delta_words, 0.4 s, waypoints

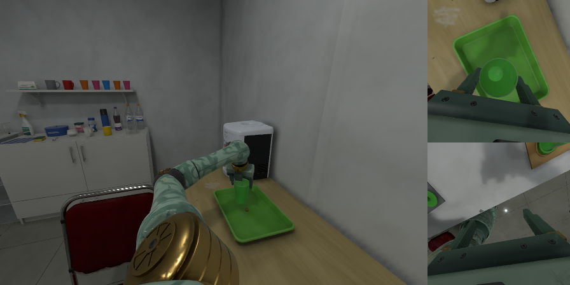R 249 336 -407, 0 100 -1, 5 -1 -100, 102. L 129 413 694, 16 91 37, 93 -1 -38, 73. Base. Head 85 17. Camera 571, 0 29 96, 100 0 0

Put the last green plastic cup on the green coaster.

R right 0 L right 43 up 12 near 92 cw 9 close 2 B500500501 E500500
